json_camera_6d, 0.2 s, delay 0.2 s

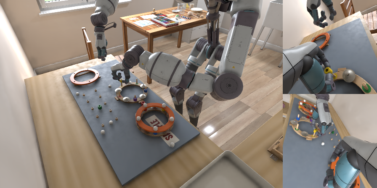R -250 -239 1135, 0 78 63, 0 63 -78, 13, tips 24 34 133, 26 82 135, 9 54 93. L -125 -73 1031, -1 76 65, 86 34 -38, 6, tips 24 -39 133, 27 -75 135, 9 -56 79. Base. Camera 1428, -1 -76 -64
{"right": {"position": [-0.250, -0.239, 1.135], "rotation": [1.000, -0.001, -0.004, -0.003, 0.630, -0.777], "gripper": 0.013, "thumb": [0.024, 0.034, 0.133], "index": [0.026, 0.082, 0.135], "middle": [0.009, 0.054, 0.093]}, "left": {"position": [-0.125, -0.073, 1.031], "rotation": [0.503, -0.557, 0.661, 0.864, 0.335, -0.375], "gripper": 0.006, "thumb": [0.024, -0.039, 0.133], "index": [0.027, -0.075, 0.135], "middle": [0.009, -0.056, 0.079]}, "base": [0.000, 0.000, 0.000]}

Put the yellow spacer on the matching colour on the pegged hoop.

{"right": {"position": [-0.251, -0.239, 1.135], "rotation": [1.000, -0.001, -0.005, -0.003, 0.630, -0.777], "gripper": 0.014, "thumb": [0.025, 0.034, 0.133], "index": [0.026, 0.082, 0.135], "middle": [0.009, 0.054, 0.093]}, "left": {"position": [-0.124, -0.056, 1.046], "rotation": [0.503, -0.557, 0.661, 0.864, 0.336, -0.375], "gripper": 0.000, "thumb": [0.024, -0.044, 0.131], "index": [0.028, -0.070, 0.133], "middle": [0.009, -0.056, 0.079]}, "base": [0.000, 0.000, 0.000]}
